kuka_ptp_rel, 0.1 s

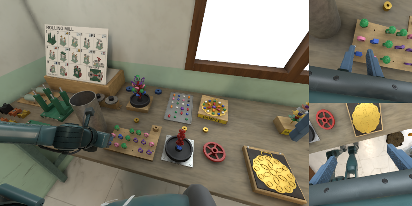R joints -26 123 34 117 -62 80 -138, 377 -299 286, 0 0 -100, 0 -100 0, 110. L joints 85 81 -122 138 -158 56 -97, 370 300 70, 57 1 -82, 2 -100 0, 26. Torso joints 461. Base. Head 16 41. Camera 110 23 547, 72 20 -66, 27 -96 0

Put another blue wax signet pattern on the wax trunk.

L: PTP_REL {A1 -1.18, A2 -0.62, A3 -0.32, A4 -0.85, A5 -1.93, A6 -0.57, A7 1.31}
